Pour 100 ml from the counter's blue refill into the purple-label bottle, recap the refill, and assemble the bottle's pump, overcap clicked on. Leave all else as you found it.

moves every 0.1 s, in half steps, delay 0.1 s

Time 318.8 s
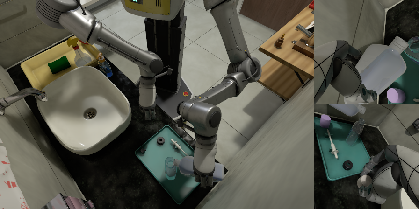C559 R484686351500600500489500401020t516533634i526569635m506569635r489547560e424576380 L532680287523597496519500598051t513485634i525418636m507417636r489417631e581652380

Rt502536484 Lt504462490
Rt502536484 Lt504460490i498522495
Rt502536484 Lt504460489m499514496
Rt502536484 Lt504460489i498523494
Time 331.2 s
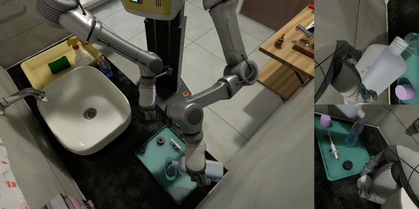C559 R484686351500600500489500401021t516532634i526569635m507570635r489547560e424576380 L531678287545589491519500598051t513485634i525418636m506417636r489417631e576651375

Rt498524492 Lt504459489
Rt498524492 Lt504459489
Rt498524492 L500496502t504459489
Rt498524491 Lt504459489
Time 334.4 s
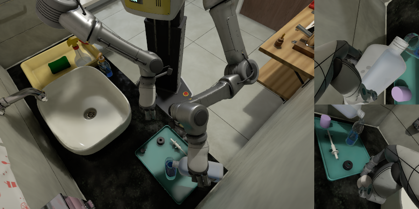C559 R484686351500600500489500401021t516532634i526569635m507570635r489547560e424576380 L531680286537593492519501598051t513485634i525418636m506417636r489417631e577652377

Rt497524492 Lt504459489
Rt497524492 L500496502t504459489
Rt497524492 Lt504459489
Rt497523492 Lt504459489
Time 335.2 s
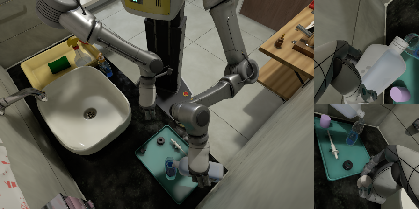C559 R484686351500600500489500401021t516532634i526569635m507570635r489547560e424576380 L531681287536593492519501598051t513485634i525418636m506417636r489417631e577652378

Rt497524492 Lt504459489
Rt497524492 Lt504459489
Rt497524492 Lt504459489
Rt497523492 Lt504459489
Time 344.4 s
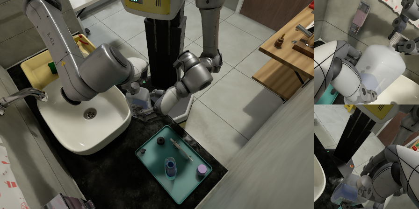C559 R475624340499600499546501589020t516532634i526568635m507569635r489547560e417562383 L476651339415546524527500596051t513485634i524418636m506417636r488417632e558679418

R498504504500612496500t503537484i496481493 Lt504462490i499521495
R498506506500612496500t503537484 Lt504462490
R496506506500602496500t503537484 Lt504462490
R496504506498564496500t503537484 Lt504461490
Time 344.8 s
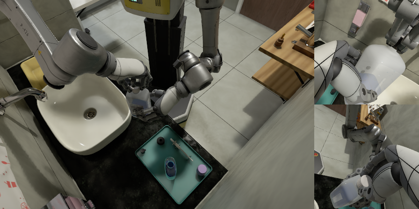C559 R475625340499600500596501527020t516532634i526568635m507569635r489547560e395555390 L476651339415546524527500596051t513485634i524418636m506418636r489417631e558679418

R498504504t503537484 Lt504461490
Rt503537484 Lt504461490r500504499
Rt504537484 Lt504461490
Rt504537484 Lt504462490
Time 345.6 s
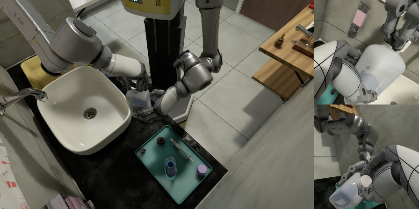C559 R475625340501600500600499500023t515530634i526569635m507569635r489547560e389551394 L477651339415546524527500596051t513485634i524418636m506418636r489417631e558679418

Rt500501500i500501500m500501500 Lt504461490
Rt500500499i500501500m500501500 Lt504461490
Rt499496500i500505500m500505500 Lt504462490
Rt499494500i499508500m500508500r500498505 Lt504462490
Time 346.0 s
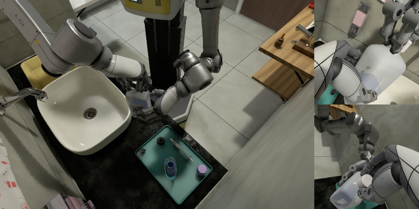C559 R475625340501600500600499500026t515529634i526571635m507571635r489547560e389551394 L477650339415546524527500596051t513485634i524418636m506418636r489417631e558679418

Rt499495500i499506500m500506500r500497507 Lt504462490
Rt500498500i500502500m500502500r500497507 Lt504461490
Ri500499500m500499500r500499506 Lt504461490
Rt500501500 Lt504461490
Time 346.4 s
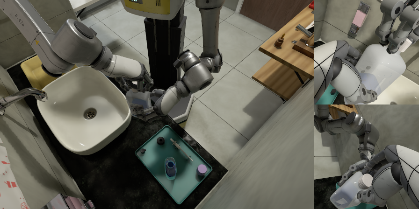C559 R475625340501600500600499500037t514524634i525577635m507578635r489544567e389551394 L477650339415546524527500596051t513485634i524418636m506418636r489417631e558679418

Rr500500503 Lt504462490
Lt504462490r499504500
R500496504500492500500 Lt504462490
R500496504500478500500 Lt504461490
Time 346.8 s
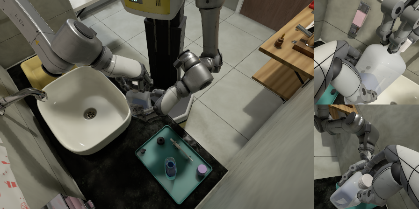C559 R475625340501600500600499500035t514525634i525576635m507577635r489543571e390552393 L477651339415546524527500596051t513485634i524418636m506418636r489417631e558679418

R500496502500450500500 Lt504461490
R498496502500418502500 Lt504461490
R500494502500398502500e588542457 Lt504462490
R502494502500390502500 Lt504462490
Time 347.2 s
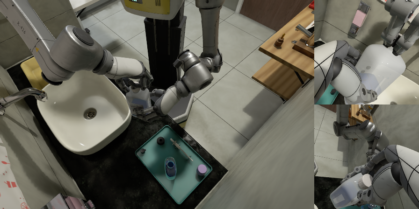C559 R474625340500600499590500543035t514525634i525576635m507576635r489543571e400559387 L476651339415547524527500596051t513485634i524418636m506418636r488417632e558679418

R504494504500388502500 Lt504462490
R502496506502388502500 Lt504461490
R500498506502388502500 Lt504461490
R500498504500388504500 Lt504461490
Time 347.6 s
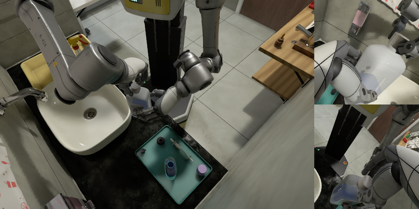C559 R475624340502600500532499595035t514525634i525576635m507576635r489543571e423564381 L477651339415546524527500596051t513485634i524418636m506418636r488417632e558679418

R500498504498388504500 Lt504462490
R502496506498388504500e582472508 Lt504462490
R500496506500388504500 Lt504462490
R498496506500388504500 Lt504461490r500505499
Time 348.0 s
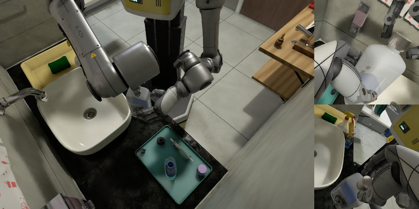C559 R475624340502600500463501593035t514525634i525576635m507576635r489543571e435561382 L477651339415546524527500596051t513485634i524418636m506418636r488417632e558679418

R498498504498388502500 Lt504461490
R498498502498388502500e507432522 Lt504461490
R498496504498388502500 Lt504462490
R498494504498388502500 Lt504462490
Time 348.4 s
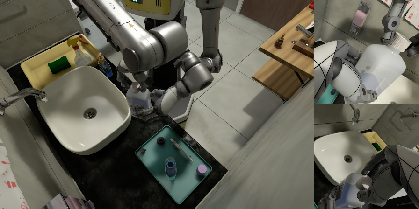C559 R475625340500600501404500527035t514525634i525576635m507576635r489543571e439545387 L477651339415546524527500596051t513485634i524418636m506418636r488417631e558679418

R498494504498388500500 Lt504462490
R498496504500390500500 Lt504461490
R500498504500390500500 Lt504461490
R500498502498388500500 Lt504461490
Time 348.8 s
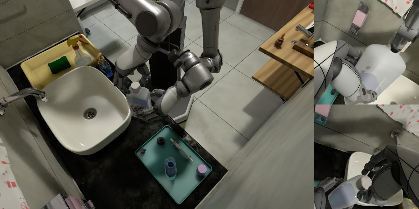C559 R475624340499600501414500449035t514525634i525576635m507576635r489543571e428534391 L477650339415546524527500596051t513485634i524418636m506418636r488417631e558679418

R500496504498390498500e409476521 Lt504461490
R498496504500390498500 Lt504462490
R498496504500412498500 Lt504462490
R498498504498456498500 Lt504462490
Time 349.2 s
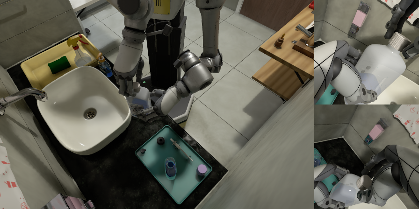C559 R475624340499600500476500403035t514525634i525576635m507576635r489543571e410531395 L477650339415546524527500596051t513485634i524418636m506418636r488417631e558679418

Lt504461490m500513496
Lt504461490
Lt504461490
Lt504461490
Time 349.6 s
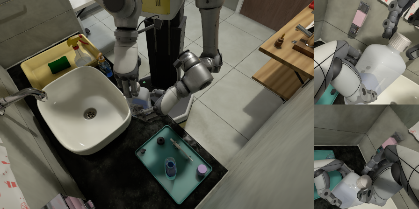C559 R475624340499600500487500401035t514525634i525576635m507576635r489543571e408532396 L477651339415546524527500596051t513485634i524418636m506418636r488417631e558679418

Lt504461490
R494498502 Lt504461490
Lt504461490
Lt504461490
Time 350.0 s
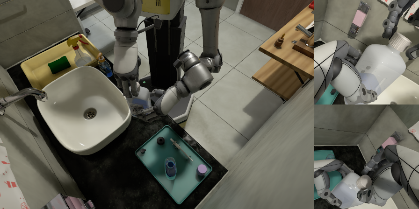C559 R475624340500600500486500401035t514525634i525576635m507576635r489543571e407532396 L477651339415546524527500596051t513485634i524418636m506418636r488417631e558679418

Lt504461490
Lt504461490
Lt504461490
Lt504461490
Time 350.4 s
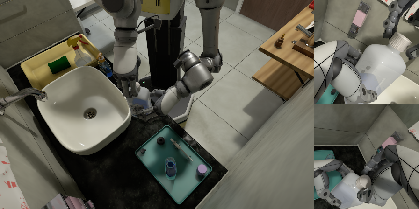C559 R475624340500600500486500401035t514525634i525576635m507576635r489543571e407532396 L477651339415546524527500596051t513485634i524418636m506418636r488417631e558679418

Lt504461490
Rt500501500 Lt504461490
Rt501504500i500497500m500496500 Lt504461490
R500498504t501507500i500493500m500493500 Lt505461490
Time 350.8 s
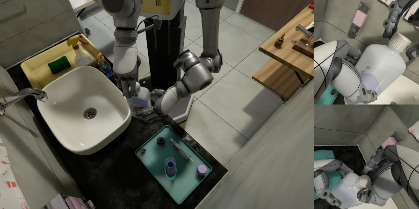C559 R475624340500600500486500401035t514525634i525576635m507576635r489543571e407532396 L477651339415546524527500596051t513485634i524418636m506418636r488417631e558679418

Rt502510500i500490500m500490500 Lt505461490
Rt500502500i500499500m500499500 Lt505461490
Rt501514496i499496498m499497498r500500498 Lt505461490
Rt503528489i498489495m499491494r500500497 Lt505461490
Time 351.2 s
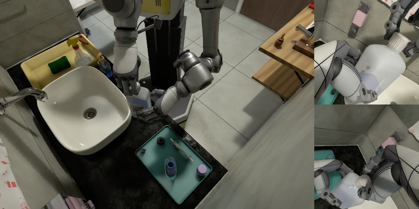C559 R475624340500600500486500401024t515530635i526571636m507570635r489543571e407532396 L477651339415546524527500596051t513485634i524418636m506418636r488417631e558679418

Rt504536484i498482494m499485493r500500497 Lt505461490i499522495
Rt503528488i498484495m500489495r500500497 Lt505461490
Rt503530487i497480494m500487495r500500497 Lt505461490
R500498504t503534485i496478493m499485494r500500497 Lt505461490
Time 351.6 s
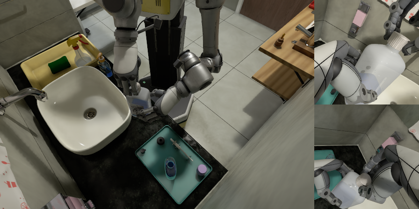C559 R475624340500600500486500401019t516534633i526572635m507568633r490543567e407532396 L477650339415546524527500596051t513485634i525418636m506418636r488417631e558679418

R500498504500510500500t503531487i497480494m499487495r500500497 Lt505461490
R500498504500526500500t502528489i498483494m500490496r500501497 Lt505461490
R500498504500556500500t502528489r500501497 Lt505461490
R500498504500586500500t503532486i497481493m500489495r500501497e583500484 Lt505461490
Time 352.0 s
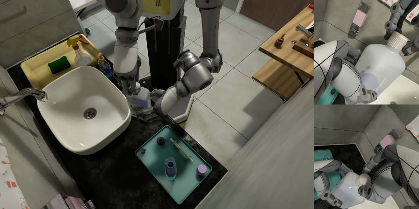C559 R475624341500600500473500404019t516534633i527571635m506567634r490544563e413531395 L477650339415546524527500596051t513485634i525418636m506418636r488417631e558679418

R502498504500602500500t503536484i496480493m499487494 Lt505461490
R504498504500608502500t504540481i496477492m499485493r500501498 Lt505461490
R500500504500608502500t504540480i496477491r499502499 Lt505461490
R500498504500608500500t504540480 Lt505461490
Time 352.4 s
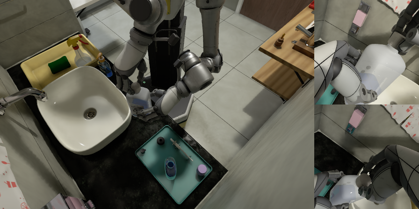C559 R475624341500600500416500446019t516534633i527571635m506566633r489545561e431535391 L477650339415546524527499596051t513485634i525418636m506418636r488417631e558679418

R500498504500608500500t504539481 Lt505461490
R500500502502608500500t504539481 Lt505461490
R500500502502608500500t504538482 Lt505461490
R500500502500608500500t503537482 Lt505461490
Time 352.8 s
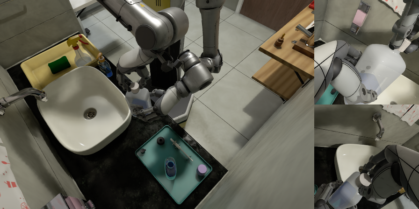C559 R475624341500600500401500511018t516534633i527571635m506566633r489547560e438544387 L477650339415547524527499596051t513485634i525418636m506418636r488417631e558679418

R500498502500608500500t503536483i495478492m500487494 Lt505461490
R498498502500608500500t503536483 Lt505461490
R498500502500606500500t503536483e483560485 Lt505461490
R498500502500608500500t503536483i497477491 Lt505461490
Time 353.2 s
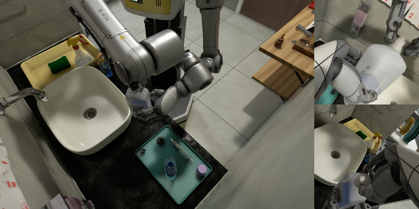C559 R476624341500600500445500583018t516534633i525572635m506566633r489547560e438560382 L477650339415547524527500596051t513485634i525418636m506418636r488417631e558679418

R498498502500608498500t503536483 Lt505461490
R496498502500608498500t503536483 Lt505461490i498521495r500504499
R494498502500608498500t503536483e406504503 Lt505462490
R496498504500610498500t503535484 Lt505462490
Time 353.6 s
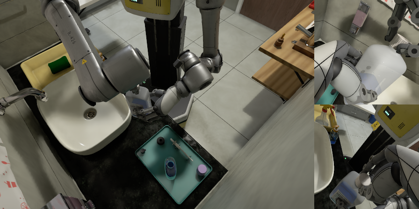C559 R476625340499600500518500598018t516534633i527571635m506566633r489547560e423564381 L477651339415547524527500596051t513485634i525418636m506418636r488417631e558679418

R496498504500610498500t503535484m500488495 Lt505461490
R496496504498608498500t503535484 Lt505461490
R496496504498596498500t503536484 Lt505461490
R498496504500582496500t503535484 Lt505461490
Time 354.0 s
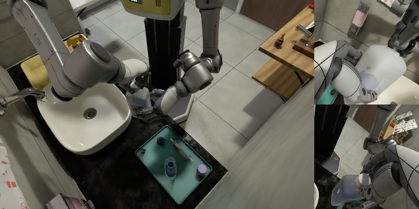C559 R475625340499600500581501558019t516534633i527571635m507566634r489547560e401559387 L476651340415546524527501596051t513485634i525418636m507418636r489417631e558679418

R500498504500574496500t503535484 Lt505461490r500504500
R498498504498570498500t502534485m499490496 Lt505461490
R498498506498570498500t502533485m499498499 Lt505461490
R498498506500568498500t502532486m500501500 Lt505461490
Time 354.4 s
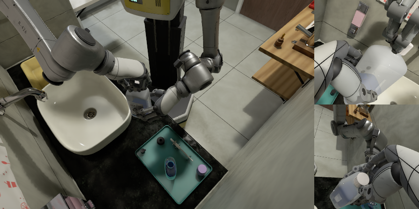C559 R475625339499600500600501510012t516536633i527572635m506557630r489547560e391552393 L477650340415546524528501596051t513486634i525419636m507418635r489417631e558679418

R498498508500550498500t501527489i496479493m500499499 Lt506460490m499512497
Rt501524490 Lt506459490
Rt500522491 Lt506459490i498518496
Rt500521491i496480493 Lt506460490i498517496m499510497
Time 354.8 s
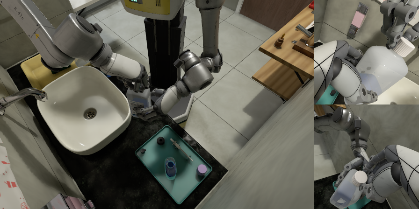C559 R475625340500600500598500482008t517539632i527571635m506556629r489547560e389547395 L477650340415546523527502596051t512487634i525421635m507419635r489417631e558679418

R500498506500502500500t500520492m500501501 Lt506460490
R500498508500520500500t500520492 Lt506461491
R502498508500546500500t500520492 Lt506461491m499510498
R502496508500544500500t500519492i497481493
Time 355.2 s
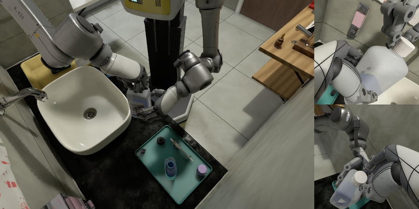C559 R475625339500600500597500477008t517539632i526571635m506557630r489547560e389546396 L477651339415546523527502596051t512487634i526421635m507419635r489417631e558679419

Rt500521492i497480493m500497499 Li498516497
Rt499520492
Rt499520493
R498498502t499518494i498481494m500499501
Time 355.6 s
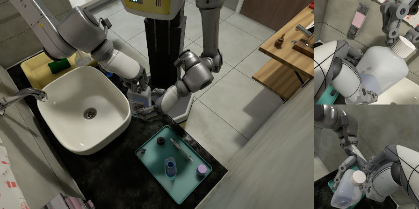C559 R475625340500600500591500458004t517541632i525568635m506554629r489547560e391539398 L477650340414546523527502596051t512488634i526421635m507419635r489417631e558679419

Rt498518493
Rt499520492i498481493m500499500
Rt499521492i497480493m500498500
Rt499521492
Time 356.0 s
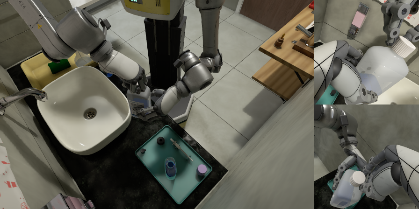C559 R475625339500600500591500458003t517541633i525567635m506553630r489547560e391539398 L477650340414546523527502596051t512487634i526421636m507419635r489418631e558679419

Rt498521492
Rt499513496i499488496 Lt508462492i498515497m499509498
Rt500502499i500498499m500501500 Lt508463492
Rt500500499i500501500 Lt508463492
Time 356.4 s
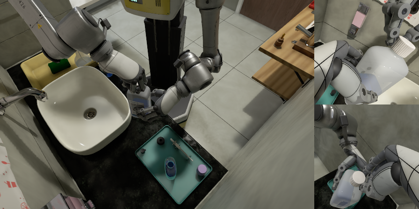C559 R475625339500600500591500458003t517540633i526567636m506552630r489547560e391539398 L477651340414546523527502596051t512487634i526421636m507419635r489418631e558679419

Rt500500499m500502500 Lt508464493i498514497
Rt500500499i500500499m500502500 Lt508464493
Ri500501500m500502500 Lt508463492
Rt500497500i500504500m500504501 Lt509462492i497515497
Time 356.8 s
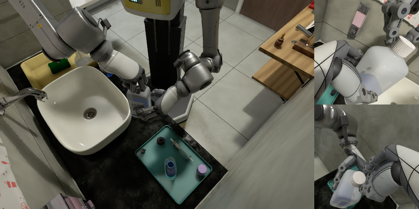C559 R475625339500600500591500458008t517538633i525569635m506554630r489547560e391539398 L477650340414546523527502596051t512488634i526421636m506419635r489418631e558679418

Rt499491501i500508500m501513503r500498504 Lt509461491i497516496
Rt498486501i500512499m501518504r501497507 Lt509459490i498517496m499510497r500504499
Rt497483500i500513499m500519503r501497507 Lt509458489i498519495
Rt498489500i500506500m500513502r500499506 Lt509457488i499521495m500512497r501505499
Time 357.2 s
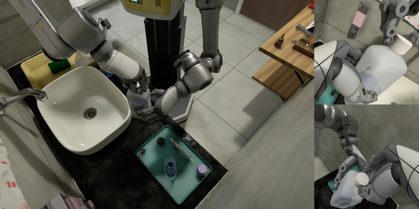C559 R475625339500600500591500458026t515530634i525577635m507566633r489544564e391539398 L477651339414546523527501596051t513486634i524419636m506418636r488418631e558679418

Rt499497500i500500501r500500504 Lt509456488i498522495
Ri500496501r500500503 Lt509457488
Ri500496500 Lt509457488i498522494m500513496r500505499
Rm500501500 Lt509458489
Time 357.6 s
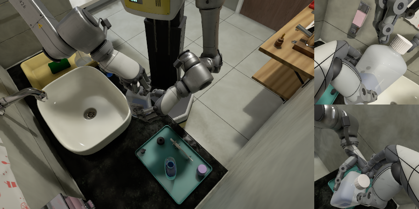C559 R475625339500600500591500458044t514521634i525582636m507579635r489543570e391539398 L477651339415546524527500596051t513485634i524419636m506418636r489417631e558679418

Lt509459490i499522495m500513497r500504499
Lt509459489i499521495m500512497
Lt509460490
Lt509461490i498520495r500504500
